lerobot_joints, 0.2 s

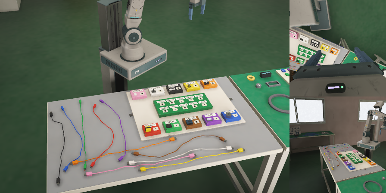R joints -59 6 1 102 0 72 60, 273 363 420, 0 0 -100, 0 100 0, 110. Torso joints 593. Base. Camera 1398 -1183 1241, -57 55 -62, 70 72 0
{"j1.pos": -58.5, "j2.pos": 5.9, "j3.pos": 1.2, "j4.pos": 102.4, "j5.pos": -0.2, "j6.pos": 71.7, "j7.pos": 59.8, "grip.pos": 100, "t1.pos": 593.4, "forward.pos": 0.0, "left.pos": 0.0, "turn_left.pos": 0.0}

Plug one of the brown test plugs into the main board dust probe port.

{"j1.pos": -58.4, "j2.pos": 5.9, "j3.pos": 1.1, "j4.pos": 102.3, "j5.pos": -0.1, "j6.pos": 71.8, "j7.pos": 59.6, "grip.pos": 100, "t1.pos": 593.4, "forward.pos": 21.6, "left.pos": -1.1, "turn_left.pos": -6.2}
